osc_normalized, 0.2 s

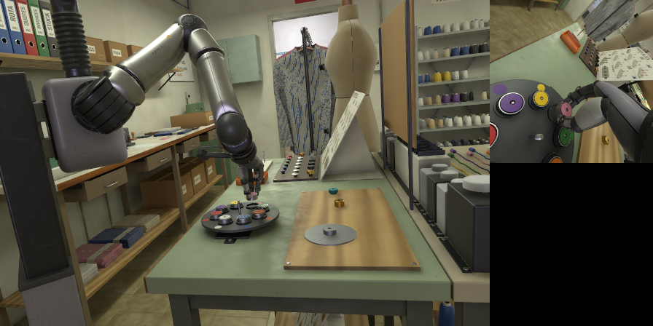R 362 -239 52, 0 0 -100, 80 59 0, 22, tips 13 21 104, 20 56 106, 5 56 105, -8 36 47. Base. Camera -76 -975 304, 49 85 -20, 85 -52 -11

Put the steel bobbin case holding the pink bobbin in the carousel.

[0.007, 0.003, -0.051, 0.000, 0.000, 0.000, 0.81, 0.000, 0.000, 0.000, 0.000, 0.000, 0.000, 0.000, 0.000, 0.000, 0.000, 0.000, 0.000, 0.000, 0.000, 0.000]
